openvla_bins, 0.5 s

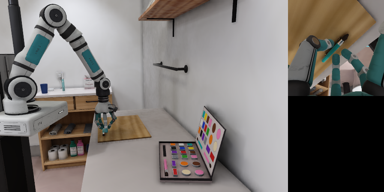R -227 177 1230, 2 98 20, -100 1 8, 24, tips 0 -20 147, 113 -37 129, 12 16 146, -11 16 147, -113 -37 129. Base. Camera 474, -2 -98 -20

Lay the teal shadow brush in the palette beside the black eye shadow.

115 128 145 127 76 118 38 128 128 128 128 128 128 128 128 128 128 128 128 128 128 128 128 128 128
